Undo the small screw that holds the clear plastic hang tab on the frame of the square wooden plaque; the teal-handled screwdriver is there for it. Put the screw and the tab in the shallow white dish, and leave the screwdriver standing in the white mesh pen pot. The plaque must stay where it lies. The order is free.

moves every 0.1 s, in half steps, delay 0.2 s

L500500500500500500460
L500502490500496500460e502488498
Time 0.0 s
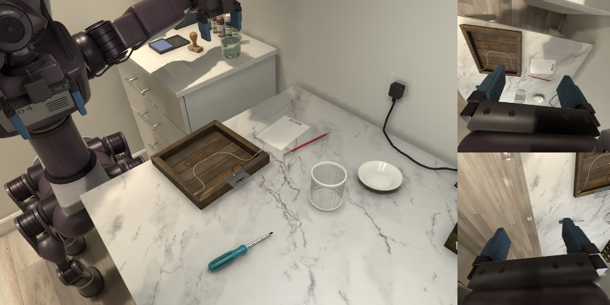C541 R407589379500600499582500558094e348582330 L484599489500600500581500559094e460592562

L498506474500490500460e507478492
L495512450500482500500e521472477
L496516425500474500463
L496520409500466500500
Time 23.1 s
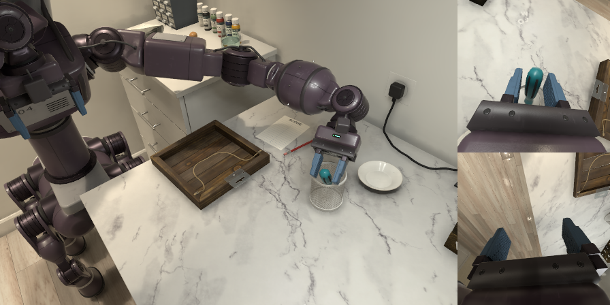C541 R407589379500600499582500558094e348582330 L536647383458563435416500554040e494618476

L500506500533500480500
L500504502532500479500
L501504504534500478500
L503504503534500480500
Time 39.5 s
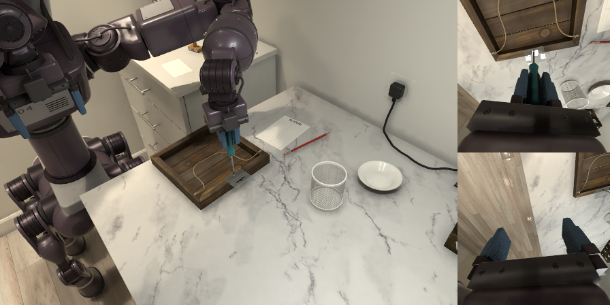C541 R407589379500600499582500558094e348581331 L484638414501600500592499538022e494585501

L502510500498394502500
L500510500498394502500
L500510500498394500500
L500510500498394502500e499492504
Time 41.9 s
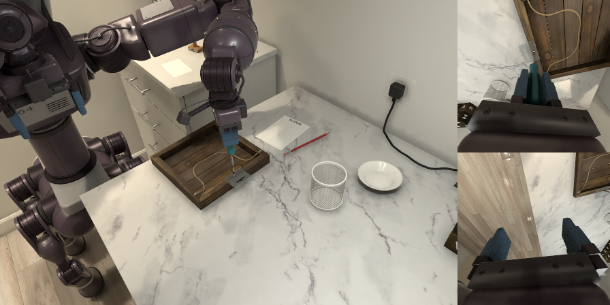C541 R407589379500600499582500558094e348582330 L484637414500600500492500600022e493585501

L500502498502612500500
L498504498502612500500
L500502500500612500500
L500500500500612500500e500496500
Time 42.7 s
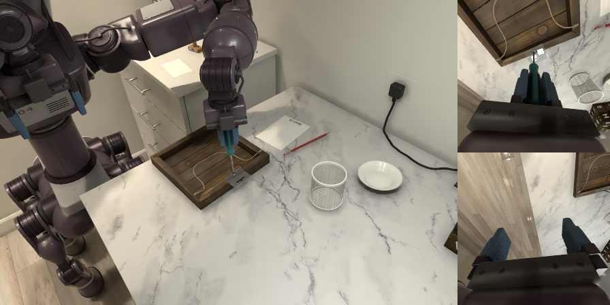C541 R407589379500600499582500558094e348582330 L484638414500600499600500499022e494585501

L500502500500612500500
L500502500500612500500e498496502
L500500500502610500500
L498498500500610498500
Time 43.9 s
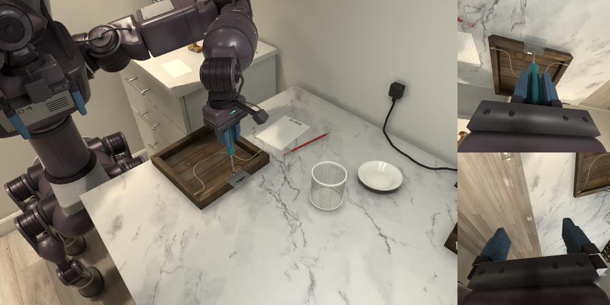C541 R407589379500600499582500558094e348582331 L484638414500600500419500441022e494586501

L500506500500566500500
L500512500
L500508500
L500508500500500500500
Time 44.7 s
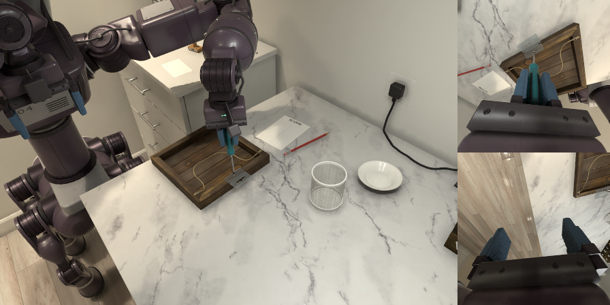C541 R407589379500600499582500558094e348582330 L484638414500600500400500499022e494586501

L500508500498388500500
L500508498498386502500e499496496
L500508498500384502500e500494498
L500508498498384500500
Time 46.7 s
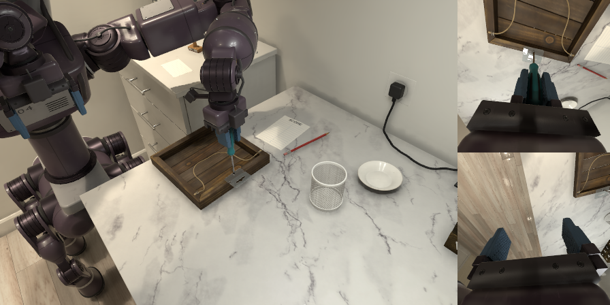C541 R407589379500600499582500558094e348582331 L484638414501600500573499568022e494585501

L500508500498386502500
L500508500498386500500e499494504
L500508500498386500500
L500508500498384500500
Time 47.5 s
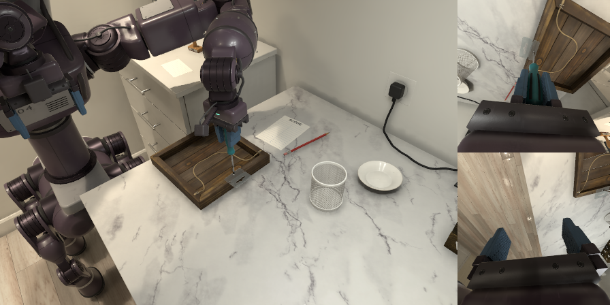C541 R407589379500600499582500558094e348581331 L484638414500600500419500558022e493585501

L500496500498540500500
L500496500500586500500e498492502
L500500500500606500500
L502500498500610500500
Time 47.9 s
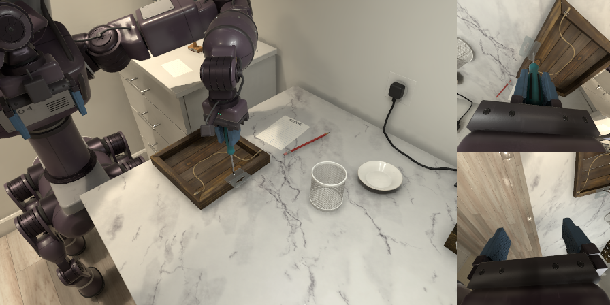C541 R407589379500600499582500558094e348581331 L484637414500600500421500561022e493585501

L500504498502612500500
L500502498502612500500
L500500500500612500500
L500498500500612500500
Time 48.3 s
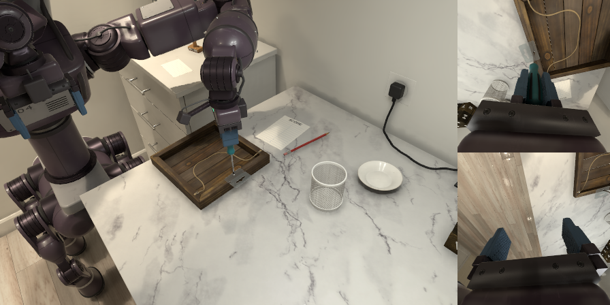C541 R407589379500600499582500558094e347581331 L484637414500600500491500600022e493585501

L500500500502610500500e500494500
L500502500502610500500
L500500500500612500500
L498502500500612500500
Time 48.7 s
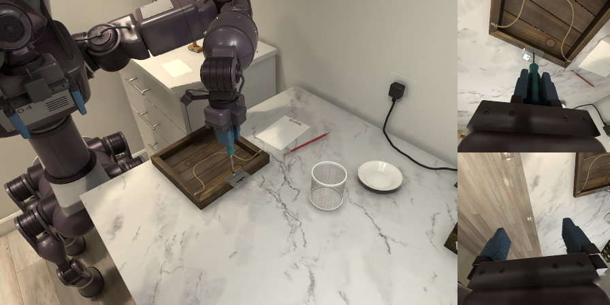C541 R407589379500600499582500558094e347581331 L484637414500600500568500574022e493585501

L498502500500612498500
L500500500500612498500
L500500500502610500500
L500500500502610500500
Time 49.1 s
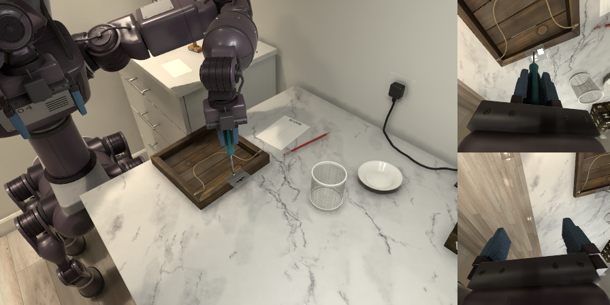C541 R407589379500600499582500558094e347581331 L484637414500600500600500499022e493585501

L500500500500612500500e500496498
L500500502500612500500
L500500500500612500500
L498500500500612500500
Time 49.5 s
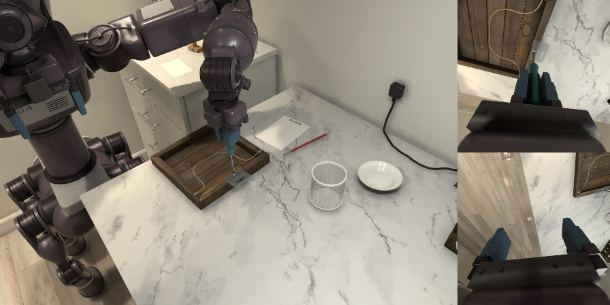C541 R407589379500600499582500558094e348581331 L484637414500600500566500425022e494586501

L498500502500612500500
L500500500500610498500e498494502
L502502500500610498500
L500500500500612500500
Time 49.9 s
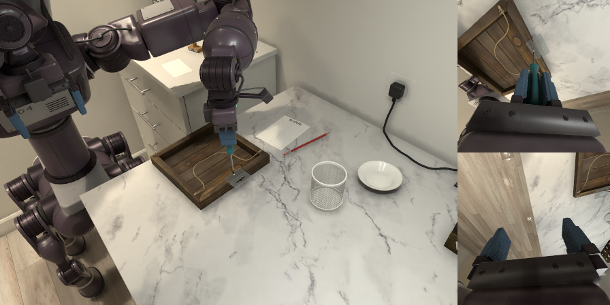C541 R407589379500600499582500558094e348581331 L484637414500600500489500401022e494586501

L500502502502612500500
L502500500502612500500
L500500500500612500500
L500500500500604500500
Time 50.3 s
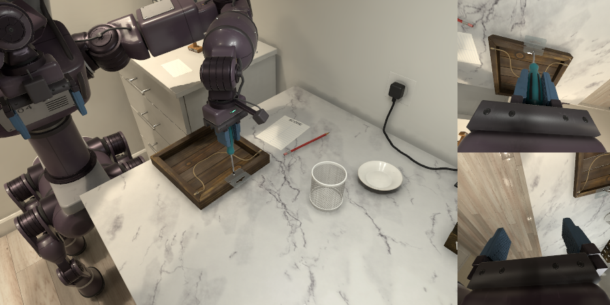C541 R407589379500600499582500558094e347581331 L484638414500600500419500442022e493586501

L502506502500564500500
L502512500500522500500
hold
Le500494500
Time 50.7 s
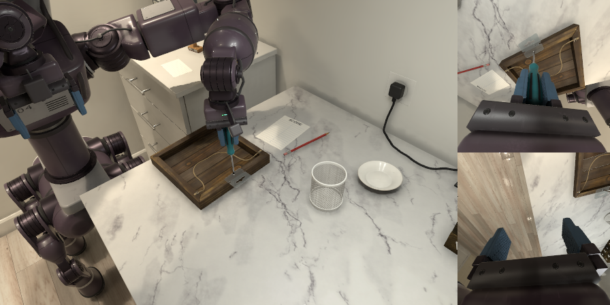C541 R407589379500600499582500558094e347581331 L484638414500600500400500498022e494587501

hold
hold
L500508500498454500500
L500508500498406500500
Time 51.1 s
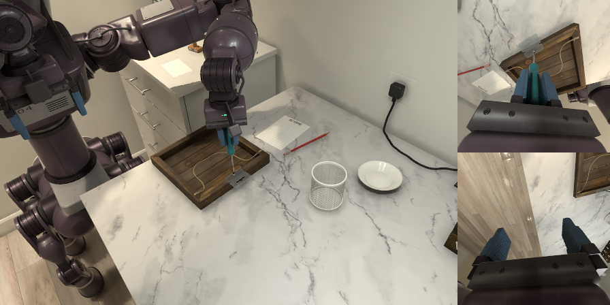C541 R407589379500600499582500558094e348582330 L484638414500600500400500498022e494586501

L500508498500388500500
L498508498500386500500
L498508500498386500500
L500508500498386500500e499492504
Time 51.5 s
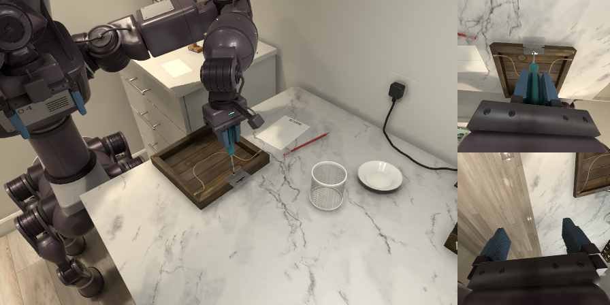C541 R407589379500600499582500558094e348582331 L484638414500600500421500439022e494586501

L500508498498386502500
L500508498500386502500
L500508498500386500500
L500508498498386500500
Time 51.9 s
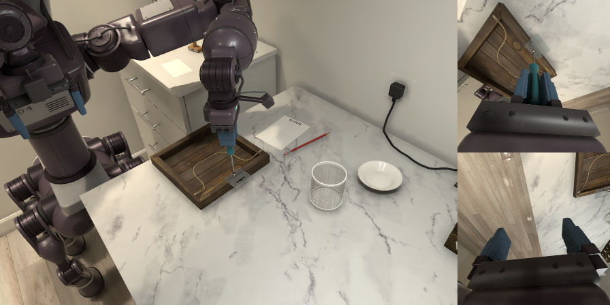C541 R407589379500600499582500558094e348582331 L484638414500600500481500402022e494585501

L500508498498384500500
L500508500498384502500
L500508498498386502500e500498500
L500508498498386502500e500496498
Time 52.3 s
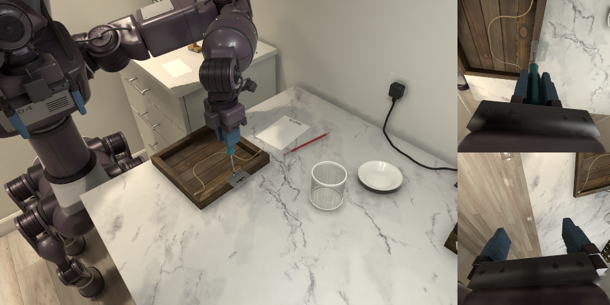C541 R407589379500600499582500558094e348582331 L484638414501600500569500427022e494586501

L500508498498386502500e500498498
L500508500498386502500e500500498
L500508500498386502500e500500498
L500508498498386500500e500500498
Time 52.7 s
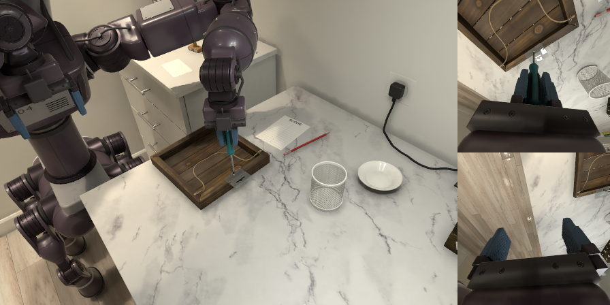C541 R407589379500600499582500558094e348582330 L484638414501600500600499502022e494585501

L500508500498386500500e500500498
L500508500498386500500e499496504
L502508500498386502500
L502508500498386502500
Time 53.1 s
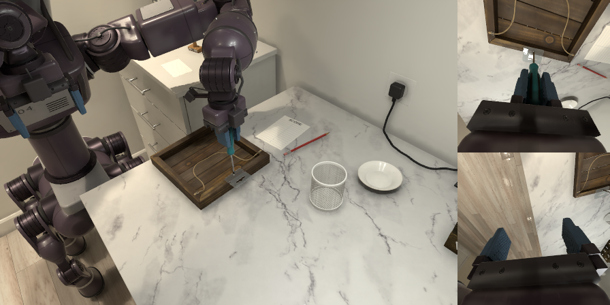C541 R407589379500600499582500558094e348582330 L484638414501600500566499575022e494585501

L500508500498384500500
L500508498498384500500
L500508500498386500500
L500508500498386500500
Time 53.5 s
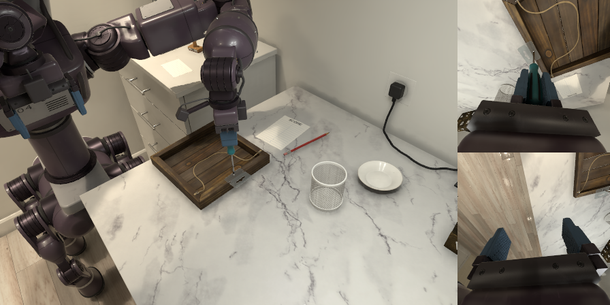C541 R407589379500600499582500558094e347581331 L484638414500600500488500599022e493585501

L500508500498386500500
L500506500498394500500e500496498
L500502500498432500500
L500496498500480500500
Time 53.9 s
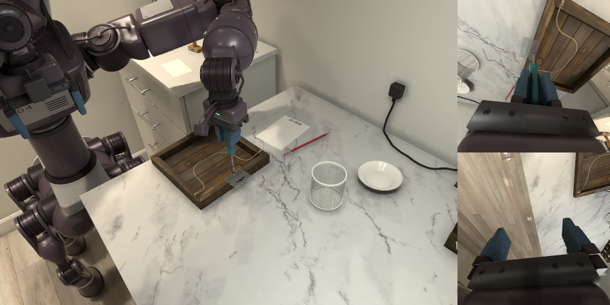C541 R407589379500600499582500558094e347581331 L484638414500600500419500558022e493585501

L500496498500540500500
L500496500498586500500
L500500500500606500500
L502502500500610500500
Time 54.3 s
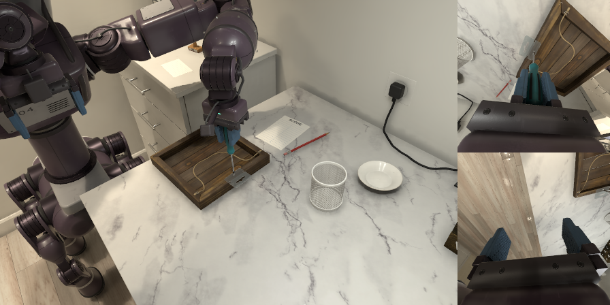C541 R407589379500600499582500558094e348582330 L484637414500600500421500561022e494585501

L500502498502612500500e500496500
L500500500502612500500
L500500500500612500500
L500504500500610500500
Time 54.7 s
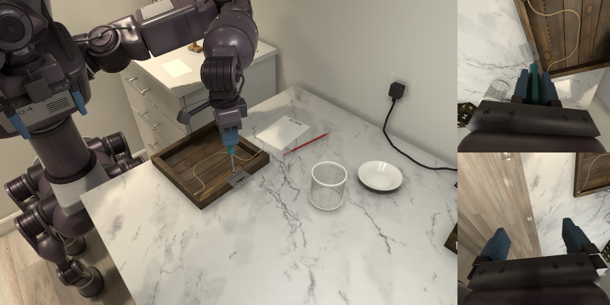C541 R407589379500600499582500558094e348582330 L484637414500600500491500600022e493585501

L500502498502610500500
L498498498502612500500
L498498500500612500500
L500502500500612500500e500498500
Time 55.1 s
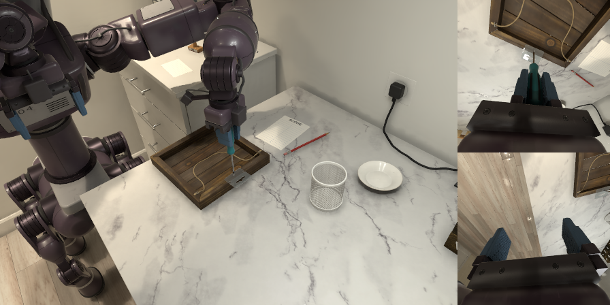C541 R407589379500600499582500558094e348582330 L484637414500600500568500574022e494585501

L500502500500612500500
L498500500500612498500
L498500500500610498500
L500500500502610500500e500496500
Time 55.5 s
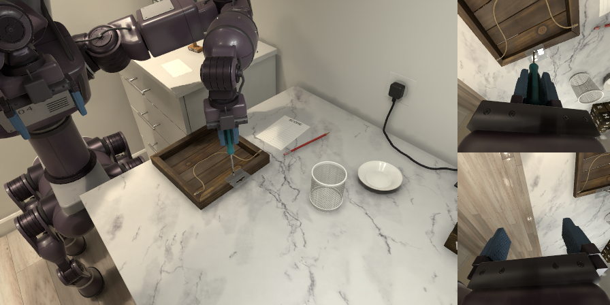C541 R407589379500600499582500558094e348582330 L484637414500600500600500499022e494585501

L500502500502612500500
L500500500500612500500
L500502502500612500500
L500502500500612500500
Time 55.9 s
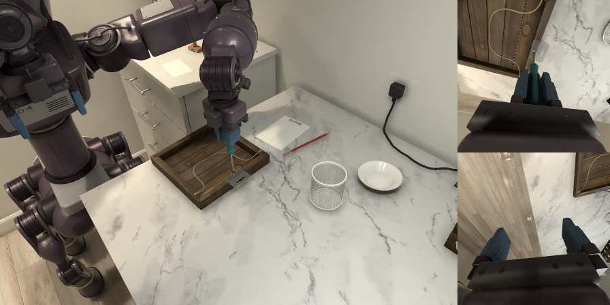C541 R407589379500600499582500558094e348581331 L484637414500600500566500425022e493585501

L500500500500612498500
L500498502500610498500
L500500502502610500500e500496500
L500500500502612500500
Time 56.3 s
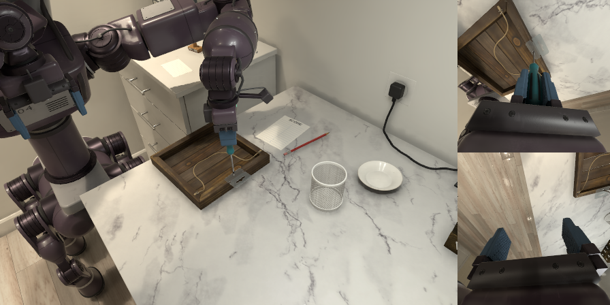C541 R407589379500600499582500558094e348581331 L484637414500600500489500401022e494586501

L500500498500612500500
L500500500500612500500
L500500502500612500500
L502502500500604500500
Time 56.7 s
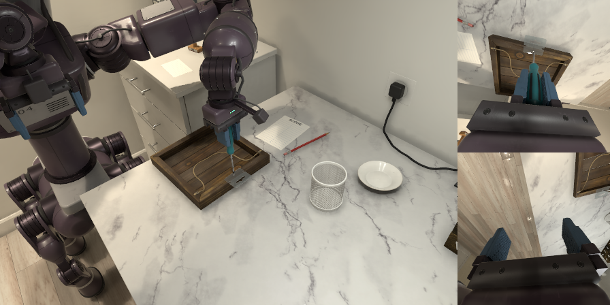C541 R407589379500600499582500558094e348582330 L484637414500600500419500442022e494586501

L502506500500564500500e500498498
L500510500500522500500
hold
L500510500500500500500
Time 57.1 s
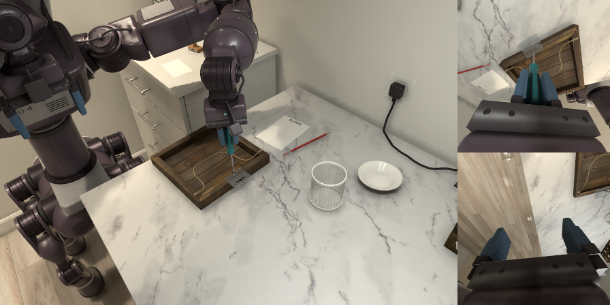C541 R407589379500600499582500558094e348582331 L484637414500600500400500498022e494586501

hold
hold
L500502500
L500494500
L500492502
